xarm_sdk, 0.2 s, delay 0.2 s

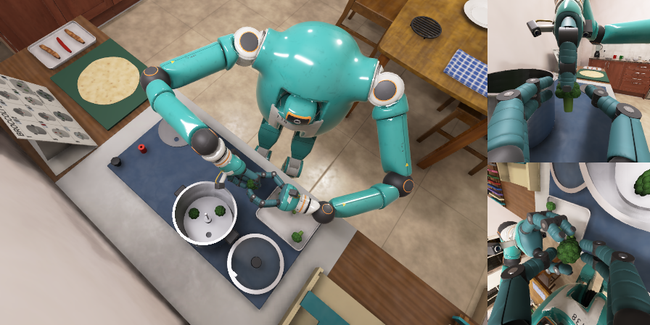R 448 -73 213, 1 60 -80, -4 -80 -60, 35, tips 0 -27 145, 12 24 147, -12 26 146. L 446 -58 208, -4 -100 4, -100 4 0, 49, tips 0 34 146, 12 -31 146, -12 -33 147. Base. Camera 731 -32 1028, -39 -10 -92, -33 94 4
right.set_servo_cartesian([448.4, -73.4, 212.9, -142.8, 1.2, -2.3])
right.set_gripper_position(234)
right.move_thumb(0.0, -26.8, 145.3)
right.move_index(11.5, 24.0, 146.5)
right.move_middle(-11.5, 26.1, 146.3)
left.set_servo_cartesian([446.3, -57.7, 208.5, -0.6, -87.7, 88.2])
left.set_gripper_position(330)
left.move_thumb(0.0, 33.9, 145.5)
left.move_index(11.5, -31.4, 146.4)
left.move_middle(-11.5, -33.0, 146.9)
base.move(0.0, 0.0, 0.0)

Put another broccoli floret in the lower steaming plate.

right.set_servo_cartesian([449.1, -79.7, 220.9, -142.9, 1.2, -2.3])
right.set_gripper_position(137)
right.move_thumb(0.0, -21.5, 143.3)
right.move_index(11.5, 18.7, 145.1)
right.move_middle(-11.5, 21.2, 145.3)
left.set_servo_cartesian([447.4, -42.9, 208.5, -0.9, -87.7, 88.5])
left.set_gripper_position(343)
left.move_thumb(0.0, 35.1, 145.5)
left.move_index(11.5, -32.7, 146.3)
left.move_middle(-11.5, -33.3, 146.9)
base.move(0.1, 0.1, 0.0)
